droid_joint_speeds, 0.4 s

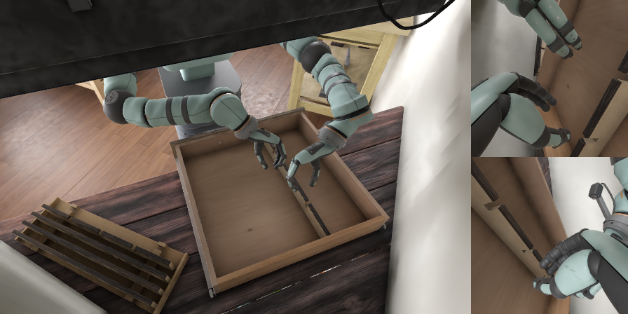R joints 81 28 -56 81 74 -63 0, 623 57 918, 45 -4 -89, 23 97 8, 14, tips 13 26 104, 18 52 105, 3 52 105. L joints 81 34 -42 45 124 -74 -68, 713 104 924, 43 -18 -89, 8 98 -16, 36, tips 12 -15 104, 18 -64 106, 4 -64 105. Torso joints 190. Base. Camera 997 -155 1452, -62 19 -76, 33 94 -3

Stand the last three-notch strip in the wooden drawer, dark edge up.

[-0.20, 0.32, 0.07, 0.46, -0.48, -0.29, 0.96, 0.83, 0.000, 0.000, 0.000, 0.000, 0.000, 0.000, 0.000, 0.000, 0.000, 0.03, -0.02, -0.05, 0.22, -0.20, 0.19, 0.14, 0.54, 0.000, 0.000, 0.000, 0.000, 0.000, 0.000, 0.000, 0.000, 0.000, 0.000, 0.000, 0.000, 0.000]
